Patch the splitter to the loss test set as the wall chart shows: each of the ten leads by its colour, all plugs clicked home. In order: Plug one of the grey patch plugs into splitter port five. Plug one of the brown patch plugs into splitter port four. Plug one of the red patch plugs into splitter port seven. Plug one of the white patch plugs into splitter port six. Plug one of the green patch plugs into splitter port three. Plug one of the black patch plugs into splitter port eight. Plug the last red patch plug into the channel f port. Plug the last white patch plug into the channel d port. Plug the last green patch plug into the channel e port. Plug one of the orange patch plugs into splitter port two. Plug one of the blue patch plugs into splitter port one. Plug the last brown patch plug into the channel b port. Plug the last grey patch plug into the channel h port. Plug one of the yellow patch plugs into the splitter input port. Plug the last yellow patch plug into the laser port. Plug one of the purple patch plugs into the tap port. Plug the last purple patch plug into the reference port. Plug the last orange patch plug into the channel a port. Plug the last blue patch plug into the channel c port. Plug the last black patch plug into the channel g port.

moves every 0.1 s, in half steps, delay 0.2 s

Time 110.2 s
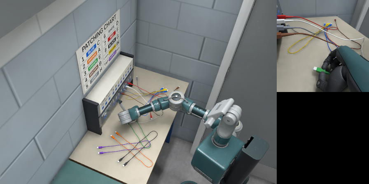C546 R502833524476583550584493553000t518535606i518556608m506544563r490541557l478541551e570780504

R487442513499456497500e535436531
R487448513499452497500
R486452515499452497500
R480462521499456497500
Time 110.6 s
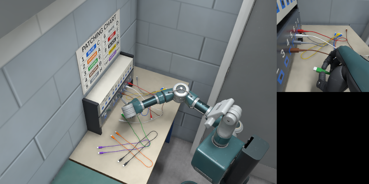C546 R498819526464584541566492575000t518535606i518556608m506545563r490543556l478542551e578767511

R476476525498464499500
R476498525500478500500
R480512521e498520503
R488512509t501507497i502492496e493524500
